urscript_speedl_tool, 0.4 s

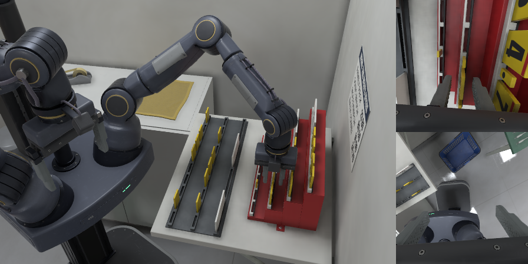R -251 502 496, 0 100 0, -64 0 -77, 110. L 172 868 762, 0 100 0, 97 0 -25, 34. Base. Camera 978, -4 66 75, 100 6 0

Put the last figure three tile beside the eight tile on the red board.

speedl(in_tool([0.000, 0.000, 0.000, 0.00, 0.00, 0.00]), a=5) # right
rq_move(0) # right
speedl(in_tool([-0.024, -0.069, -0.123, 0.00, 0.00, 0.00]), a=5) # left
rq_move(177) # left
set_base([0.000, 0.000, 0.000])
